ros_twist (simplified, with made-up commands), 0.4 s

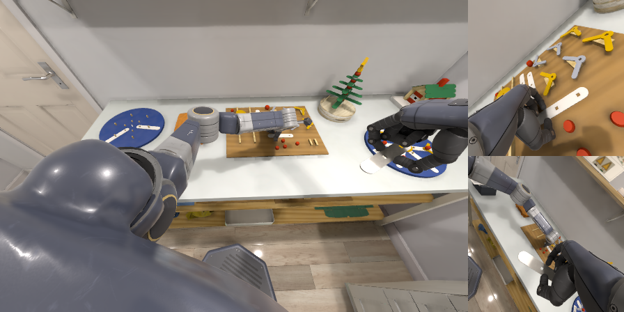R 393 -108 351, 0 1 -100, 50 87 0, 10, tips 17 30 107, 18 64 108, 6 45 64, -10 42 58, -22 42 53. L 678 166 4, 0 0 -100, -83 -56 0, 9, tips 18 -29 107, 18 -64 108, 6 -43 68, -10 -40 60, -21 -39 55. Base. Head 32 53. Camera 97 39 584, 51 32 -80, 53 -85 0

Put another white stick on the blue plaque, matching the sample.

right_twist: {linear: {x: 0.000, y: 0.000, z: 0.000}, angular: {x: 0.00, y: 0.00, z: 0.00}}
right_gripper: {position: 0.000}
right_thumb: {thumb_x: 0.000, thumb_y: 0.000, thumb_z: 0.000}
right_index: {index_x: 0.000, index_y: 0.000, index_z: 0.000}
right_middle: {middle_x: 0.000, middle_y: 0.000, middle_z: 0.000}
right_ring: {ring_x: 0.000, ring_y: 0.000, ring_z: 0.000}
right_little: {little_x: 0.000, little_y: 0.000, little_z: 0.000}
left_twist: {linear: {x: -0.006, y: 0.006, z: 0.043}, angular: {x: 0.00, y: 0.00, z: 0.02}}
left_gripper: {position: 0.000}
left_thumb: {thumb_x: 0.000, thumb_y: 0.000, thumb_z: 0.000}
left_index: {index_x: 0.000, index_y: 0.000, index_z: 0.000}
left_middle: {middle_x: 0.000, middle_y: -0.003, middle_z: -0.011}
left_ring: {ring_x: -0.002, ring_y: -0.004, ring_z: -0.007}
left_little: {little_x: -0.001, little_y: -0.004, little_z: -0.005}
cmd_vel: {linear: {x: 0.000, y: 0.000}, angular: {z: 0.000}}
head: {pan: 0.00, tilt: 0.00}
